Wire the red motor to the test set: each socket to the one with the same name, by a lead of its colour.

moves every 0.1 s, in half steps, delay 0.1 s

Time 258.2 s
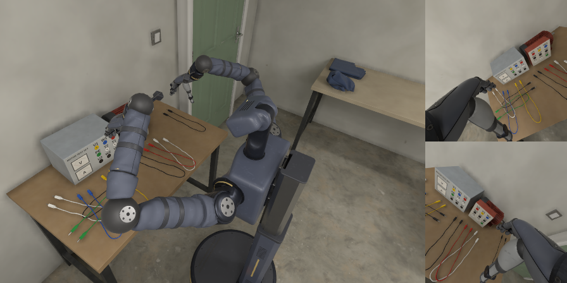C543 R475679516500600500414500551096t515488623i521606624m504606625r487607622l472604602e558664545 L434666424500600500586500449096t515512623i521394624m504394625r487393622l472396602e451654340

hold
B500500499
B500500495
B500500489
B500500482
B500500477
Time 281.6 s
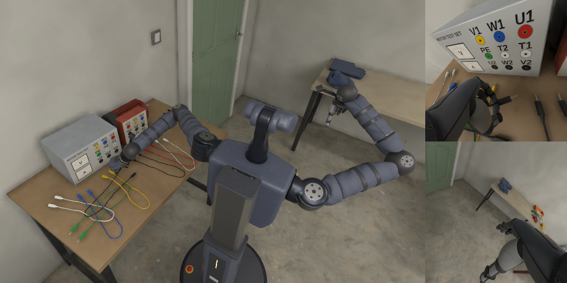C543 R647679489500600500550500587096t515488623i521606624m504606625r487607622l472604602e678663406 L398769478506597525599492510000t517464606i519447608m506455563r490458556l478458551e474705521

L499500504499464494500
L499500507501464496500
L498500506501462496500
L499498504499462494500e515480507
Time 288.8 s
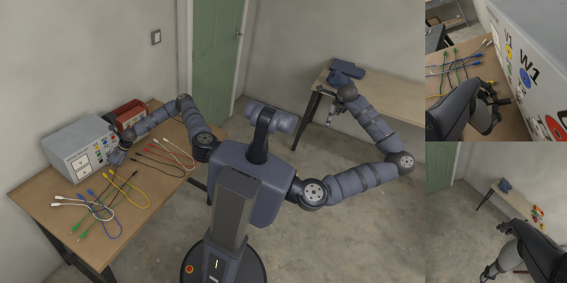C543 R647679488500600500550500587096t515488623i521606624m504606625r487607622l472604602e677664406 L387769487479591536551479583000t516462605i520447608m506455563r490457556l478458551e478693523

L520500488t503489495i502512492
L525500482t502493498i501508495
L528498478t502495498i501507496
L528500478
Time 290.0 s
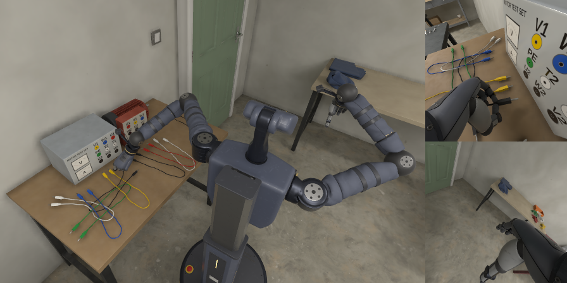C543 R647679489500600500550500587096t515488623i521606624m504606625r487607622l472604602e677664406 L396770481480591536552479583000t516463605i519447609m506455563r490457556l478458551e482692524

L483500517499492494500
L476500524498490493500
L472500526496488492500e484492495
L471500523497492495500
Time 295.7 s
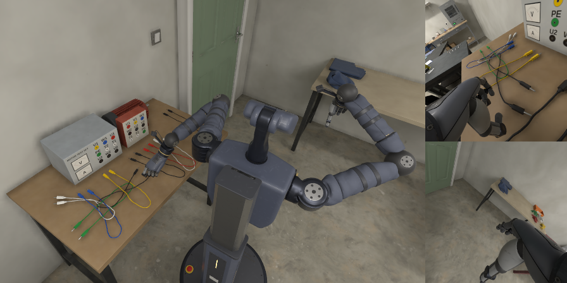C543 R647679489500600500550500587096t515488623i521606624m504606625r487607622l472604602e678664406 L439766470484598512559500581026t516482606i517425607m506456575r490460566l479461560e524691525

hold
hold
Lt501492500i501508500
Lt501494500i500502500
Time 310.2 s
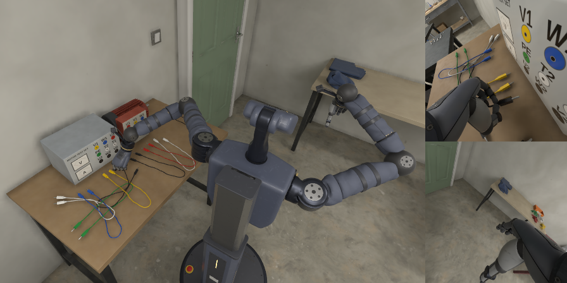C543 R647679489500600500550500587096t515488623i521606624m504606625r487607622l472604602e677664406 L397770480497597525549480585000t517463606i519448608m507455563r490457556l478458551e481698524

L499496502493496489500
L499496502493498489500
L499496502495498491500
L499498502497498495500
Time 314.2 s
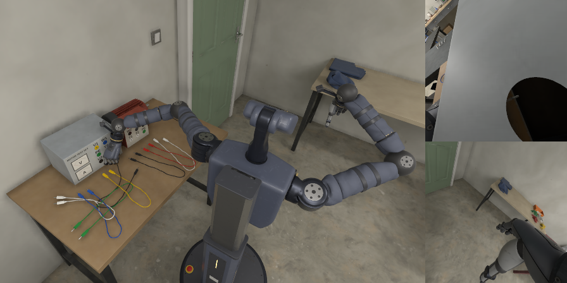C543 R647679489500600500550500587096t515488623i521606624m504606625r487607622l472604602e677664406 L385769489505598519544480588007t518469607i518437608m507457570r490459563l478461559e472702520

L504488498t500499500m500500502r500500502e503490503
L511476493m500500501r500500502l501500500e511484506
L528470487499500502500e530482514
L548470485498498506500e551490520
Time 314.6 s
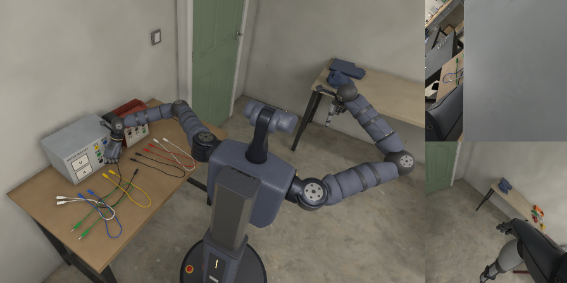C543 R647679489500600500550500587096t515488623i521606624m504606625r487607622l472604602e678664406 L388765488505598519544481588006t518468606i518437608m506457574r490459566l479461560e474700522

L570476502493494515500
L584488524490490522500
L586506536487488526500
L581522537488488524500
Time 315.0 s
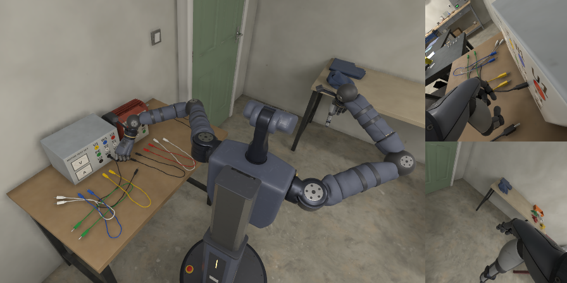C543 R648679489500600500550500587096t515488623i521606624m504606625r487607622l472604602e677664406 L404762491489599513541493591006t518468606i518437608m506457574r490459566l479461560e498704526

L561534529492492517500
L543540519497496507500
L527536511497498503500
L515528507
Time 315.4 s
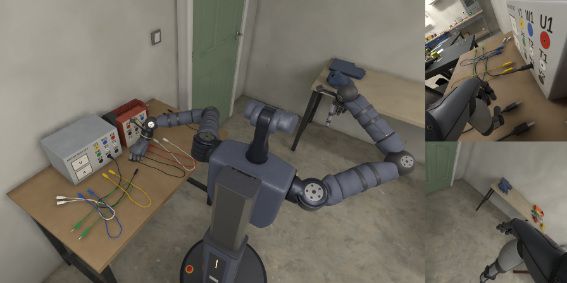C543 R647679489500600500550500587096t515488623i521606624m504606625r487607622l472604602e677664406 L414769495481598508537499593006t518468606i518437608m506457574r490459566l479461560e511711525

L507514503
hold
L500500500
hold
L499502502
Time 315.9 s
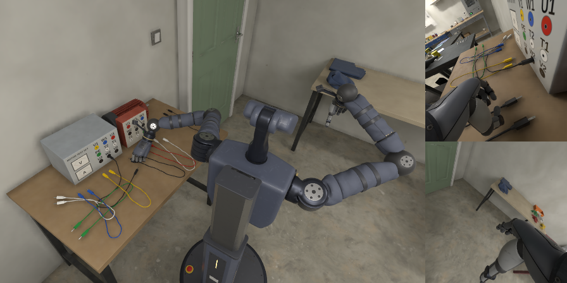C543 R647679489500600500550500587096t515488623i521606624m504606625r487607622l472604602e677664406 L415772496480598508537500593006t518468606i518437608m506457574r490459566l479461560e514714524

L495508503
L488516506500498500500
L485524506e482506501
L489528504e483508499
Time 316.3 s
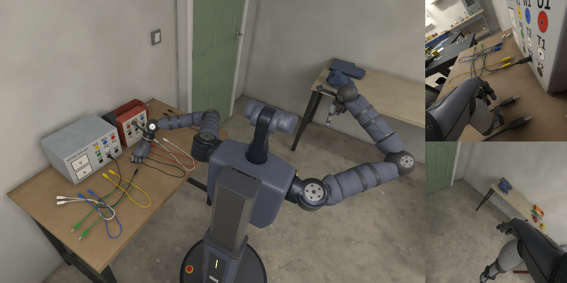C543 R647679489500600500550500587096t515488623i521606624m504606625r487607622l472604602e677664406 L413775497480598508536500593006t518468606i518437608m506457574r490459566l479461560e511715524

L495526503
L500518500
L501510498
hold
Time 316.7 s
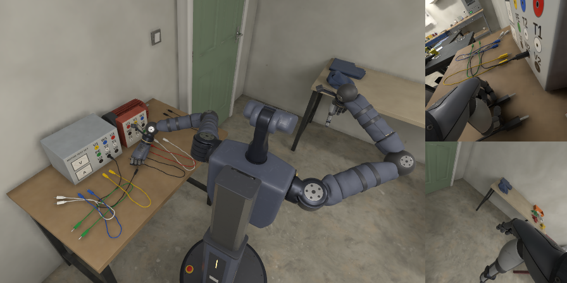C543 R647679489500600500550500587096t515488623i521606624m504606625r487607622l472604602e677664406 L412779497480598508536500593006t518468606i518437608m506457574r490459566l479461560e511717524

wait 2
Lt500496500i501505500
hold
Li501505500
Li500505500
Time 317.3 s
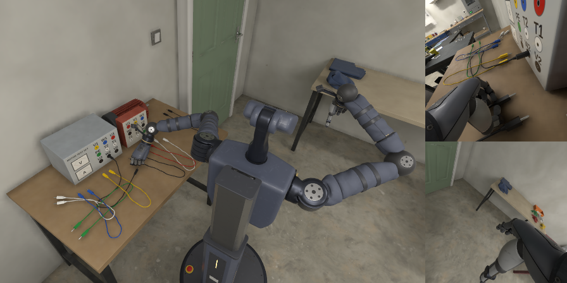C543 R647679489500600500550500587096t515488623i521606624m504606625r487607622l472604602e677664406 L412779497480598508536500593001t518465606i519442608m506457574r490459566l479461560e511717524

Lt499498500i500505500
Lt500498500i501505500
Lt500500498i500502498
Lt501494496i501507495m500499498r500500497l500500498
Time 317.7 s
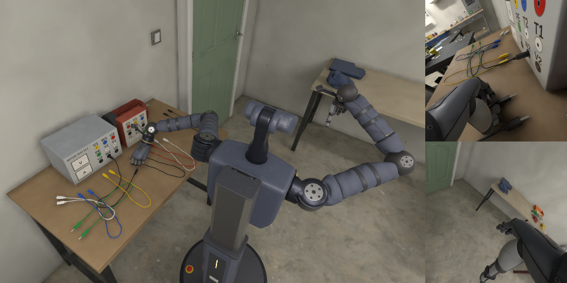C543 R647679489500600500550500587096t515488623i521606624m504606625r487607622l472604602e677664406 L412779497480598508536500593000t517464607i519445609m506457574r490459566l479461560e511717524

L499502502t501489493i502511492m500500497
Lt501491496i502509495m500500497r500500497l501500497
L500492500t501495499i501505498m500500497r500500497
L498480499i500505498m500500497l501499497
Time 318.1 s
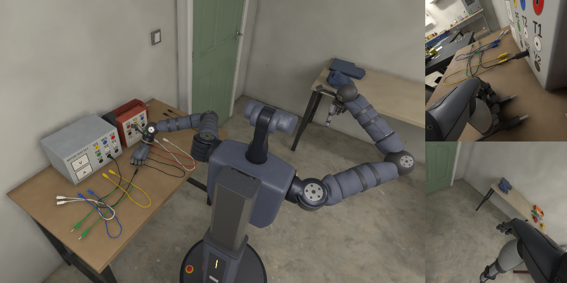C543 R647679489500600500550500587096t515488623i521606624m504606625r487607622l472604602e677664406 L412779497480598508536500593000t518463605i521447607m506457571r490460563l479461557e511717524

L498464496501500498500t501495498i500506497m500500497r500500497
L497448495t501494497m500500497l500500498
L487440484503504497500m500500497r500499497l500500498
L469440465505506497500
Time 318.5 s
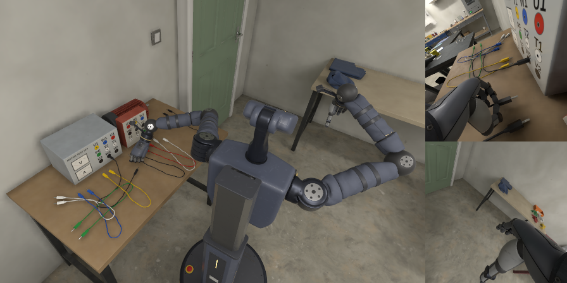C543 R647679489500600500550500587096t515488623i521606624m504606625r487607622l472604602e677664406 L412772497481598508536499593000t518463606i520447608m506457567r490460560l479460554e510713525

L450454444511510493500m500500497r500499497l500499498
L435476430516514493500e395440503
L431498426518516491500e381450492
L437512429516516493500t501493497i500507496m500498499r500499499l500499499
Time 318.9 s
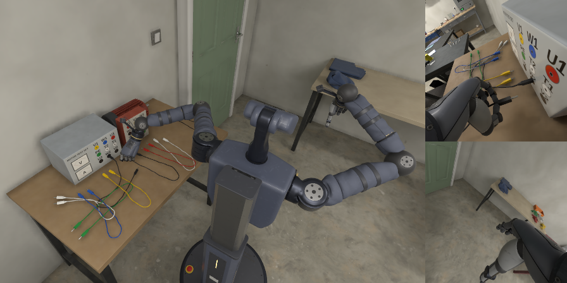C543 R648679489500600500550500587096t515488623i521606624m504606625r487607622l472604602e677664406 L402763487486598517543491590000t518463606i520447608m506457564r490459557l479459552e496703526

L448520440512514494500t501492496i501508495
L461524456508508496500t501490495i501510494r499498499
L474524472t501489494i501511493
L484520482500502500500t501490495i498509494
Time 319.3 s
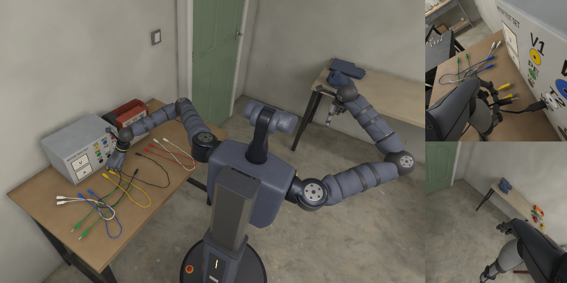C543 R647679489500600500549500587096t515488623i521606624m504606625r487607622l472604602e678664406 L391766474493596527550480584000t517463606i523447608m506455563r490457556l478458551e475698522

L492512491500502500500t501494498i499506497
hold
L500500500t502494497
Lt502493497i501507496
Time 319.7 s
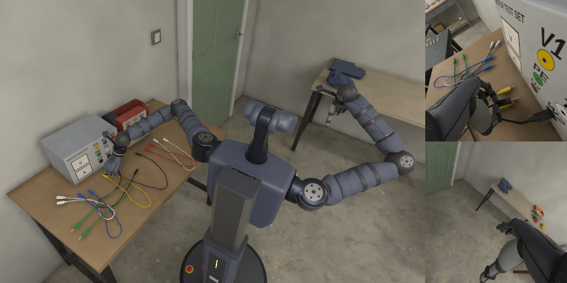C543 R647679489500600500550500587096t515488623i521606624m504606625r487607622l472604602e677664406 L389769472494596528551479584000t516463606i519447608m506455563r490457556l478458551e471699520

hold
L495500503500498500500
L485500509500494500500
L479498514498492499500
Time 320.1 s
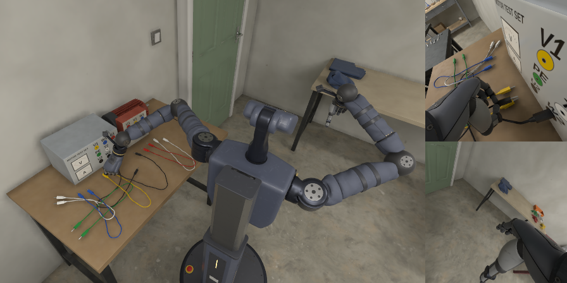C543 R647679489500600500550500587096t515488623i521606624m504606625r487607622l472604602e677664406 L388769472494596528550479584000t517463606i519447608m506455563r490457556l478458551e471699520

L472498519498492499500
L471500520498494499500
L473500517
L479500514
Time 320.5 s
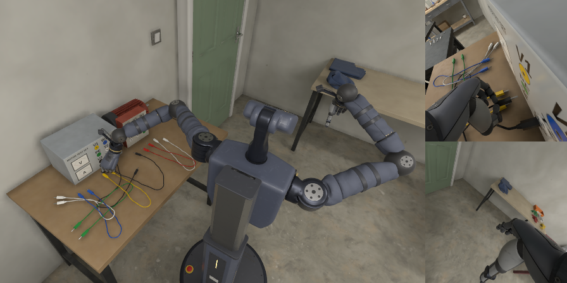C543 R647679489500600500550500587096t515488623i521606624m504606625r487607622l472604602e677664406 L383769476493596526546480587000t517463606i519447608m506455563r490457556l478458551e469701519

L486498512
L492498507
hold
hold
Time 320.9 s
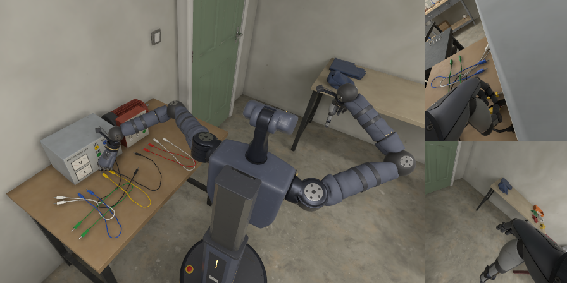C543 R647679489500600500550500587096t515488623i521606624m504606625r487607622l472604602e677664406 L380769478493596526545480587000t516463606i519447608m506455563r490457556l478458551e467701518

Lt502492496
hold
L497500503t503487493i503512492m500501501r500501501
L495500506t504480488i504518487l500500501
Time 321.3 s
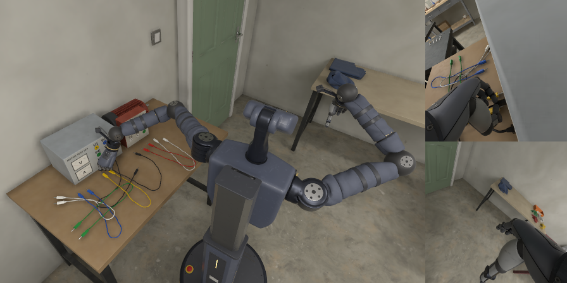C543 R647679489500600500550500587096t515488623i521606624m504606625r487607622l472604602e677664406 L380769478493596526545480587000t516463606i519447608m506455563r490457556l478458551e467701518

L491500508t505475483i506522482
L487500510t506473480i506524480r500499500l501500500
L484500513500498500500t506473478i506525478m500499500r500499499l501500499
L487500513500496500500m500499499
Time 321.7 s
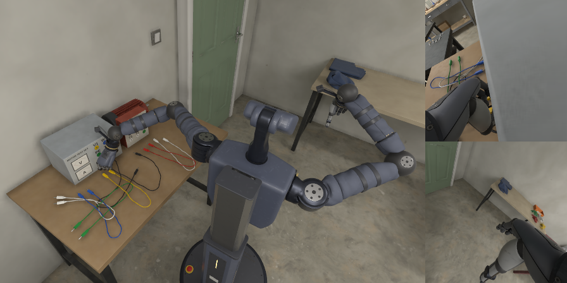C543 R647679488500600500549500587096t515488623i521606624m504606625r487607622l472604602e677664406 L378769479493596526545480587000t515462606i519447608m506455563r490457556l478458551e466702518

L486500514502496501500t507473478
L485500516502496501500
L483500517
Li507526477
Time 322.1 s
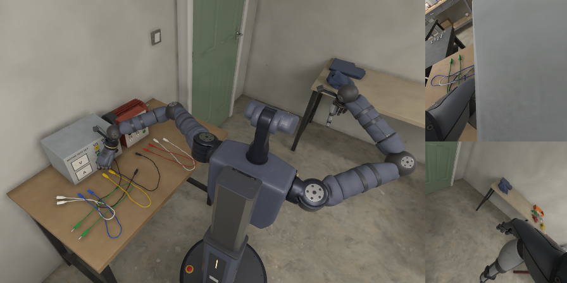C543 R648679488500600500549500587096t515488623i521606624m504606625r487607622l472604602e677664406 L377769480492596526542479589000t515461606i519447608m506455563r490457556l478458551e465702517

hold
hold
hold
L495502503500506500500t507475481i506524480m500500501r500500501l500500501
L500502497499508502500t505486491i503512490m500502504r500501502l501502502
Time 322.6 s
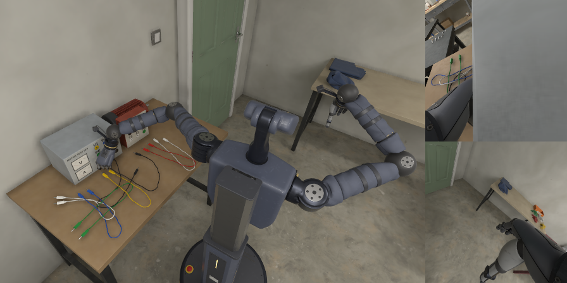C543 R648679488500600500550500587096t515488623i521606624m504606625r487607622l472604602e677664406 L377769480492596526542479589000t515461607i519447608m506455563r490457556l478458551e465702517

L501502496500506500500t503501498i500497498m500501506r500501505l500501504
L501500498t503507500i499491500m500501506r500502505l500502504
Lt502508501i499490501m500500504r500501504l500501503
hold
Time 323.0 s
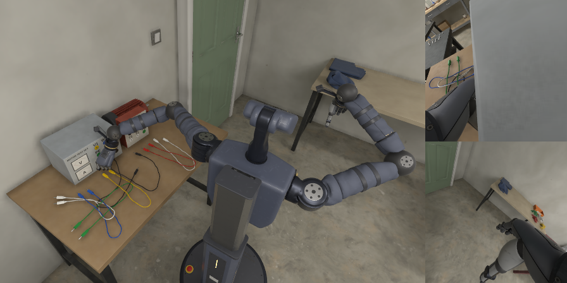C543 R647679489500600500550500587096t515488623i521606624m504606625r487607622l472604602e678664406 L377769480493596526545479587001t517465606i518441607m506456569r490459561l478460555e466702517

Lt501505500i499498500m500500502r500500502l501500502
L502498501t501501500i500501500m500500504r500500502
L505486497t500499500m500500502r500500502
L513474493m500500502r500500502l500500502
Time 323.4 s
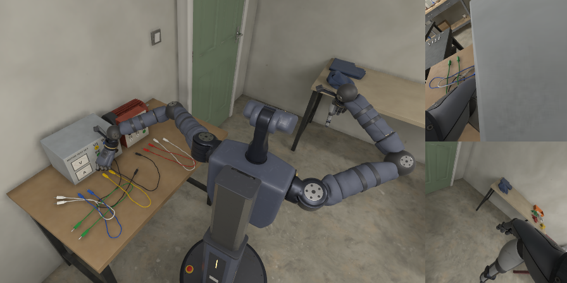C543 R647679489500600500550500587096t515488623i521606624m504606625r487607622l472604602e677664406 L377769480493596526545479587008t518470607i518437608m506457573r490459564l479461558e466702517

L531468497497500503500t499498500
L548470508496502505500
L556482542496502505500m500500501r500501501
L554492577
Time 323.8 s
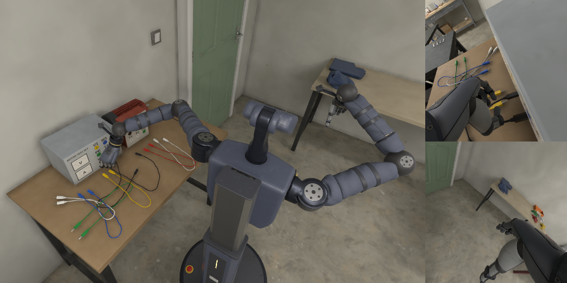C543 R647679489500600500550500587096t515488623i521606624m504606625r487607622l472604602e677664406 L385763480491596525546482587006t517468607i518438608m506457574r490459565l478461559e472700521

L552498595497500503500e584504524
L549500598497502503500
L548500600497502503500
L548498597497500503500
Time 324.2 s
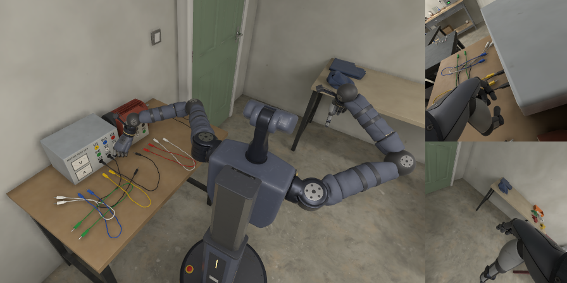C543 R647679489500600500550500587096t515488623i521606624m504606625r487607622l472604602e678664406 L397762503488597523547485587005t517468607i518438608m506457574r490460566l478461559e494703526

L549498598497500503500
L549500598497502503500e558510501
L548500600497502503500e550508499
L548500600497500503500e541512497
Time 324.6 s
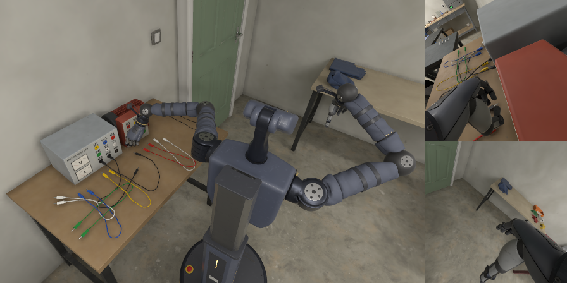C543 R647679489500600500550500587096t515488623i521606624m504606625r487607622l472604602e678664406 L406762522486597521548488587005t517468607i518438608m506457574r490460566l478461559e504705527

L548500597497500503500e534510496
L548500597497502503500e525506497
L549498598
L549498598497502503500
